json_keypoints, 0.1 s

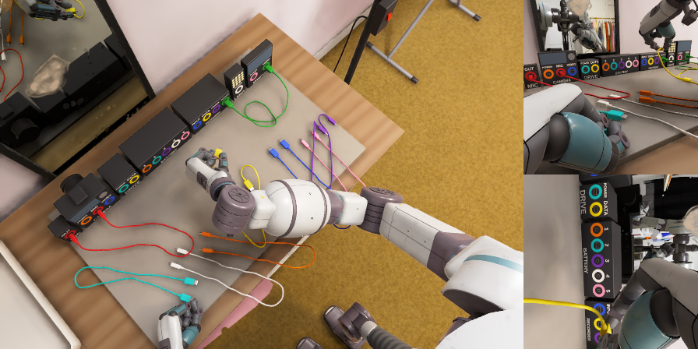R 727 -89 127, 36 -68 -63, 89 45 3, 2, tips 22 43 153, 24 74 156, 9 56 79. L 484 238 -6, 14 -57 -81, -94 18 -29, 0, tips 48 -78 127, 30 -52 80, 8 -50 80. Base. Camera 374 84 1095, 22 -22 -95, -70 -71 0
{"right": {"points": [683.2, -7.1, 203.5, 716.6, -94.1, 127.1, 736.4, -84.1, 127.7], "thumb": [21.7, 42.7, 153.1], "index": [24.0, 74.2, 155.6], "middle": [8.6, 56.3, 78.8]}, "left": {"points": [467.4, 305.9, 91.5, 474.6, 239.6, -8.7, 493.4, 236.1, -3.0], "thumb": [47.8, -78.4, 126.6], "index": [29.6, -52.4, 80.1], "middle": [7.6, -49.8, 79.6]}, "base": [0.0, 0.0, 0.000]}

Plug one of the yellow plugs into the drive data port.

{"right": {"points": [670.5, 14.2, 204.2, 726.2, -59.5, 127.0, 741.1, -46.1, 127.5], "thumb": [24.8, 66.5, 144.2], "index": [28.2, 49.4, 145.8], "middle": [8.7, 55.6, 78.7]}, "left": {"points": [468.6, 307.5, 80.0, 474.4, 239.0, -18.8, 493.3, 235.6, -13.3], "thumb": [46.5, -79.1, 125.7], "index": [29.7, -52.7, 79.8], "middle": [7.6, -49.2, 81.7]}}
